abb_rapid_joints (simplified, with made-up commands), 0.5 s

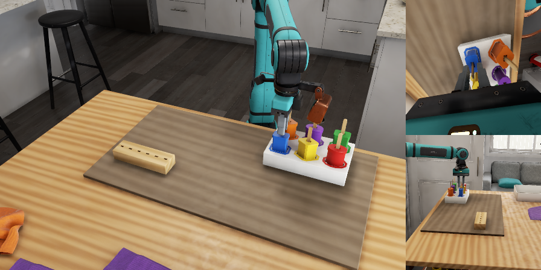R joints -36 -11 106 0 85 -66, 446 285 1007, 0 0 -100, -98 -22 0, 18. Camera 1287 686 1652, -62 -52 -59, -62 78 -4
MoveAbsJ [-36.5,-11.5,106.1,0.1,85.1,-66.2], v10, fine, tool0;
g_MoveTo 18.2;

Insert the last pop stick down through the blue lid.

MoveAbsJ [-36.5,-12.0,100.8,0.1,90.9,-66.3], v80, fine, tool0;
